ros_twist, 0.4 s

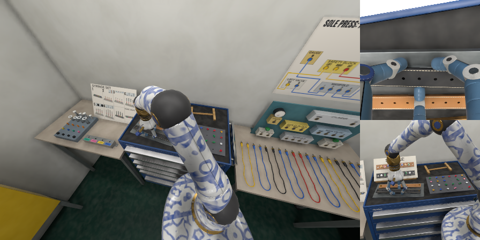R 485 240 991, 0 0 -100, 88 48 0, 44, tips 0 -29 146, 24 13 145, -29 16 146. Base. Camera 18 138 1605, 66 -11 -74, -17 -99 0

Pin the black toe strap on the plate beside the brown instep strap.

twist: {linear: {x: 0.000, y: 0.001, z: -0.009}, angular: {x: 0.00, y: 0.00, z: 0.00}}
gripper: {position: 0.030}
thumb: {thumb_x: 0.000, thumb_y: 0.000, thumb_z: 0.000}
index: {index_x: 0.001, index_y: 0.000, index_z: 0.002}
middle: {middle_x: -0.008, middle_y: 0.000, middle_z: 0.002}
cmd_vel: {linear: {x: 0.000, y: 0.000}, angular: {z: 0.000}}
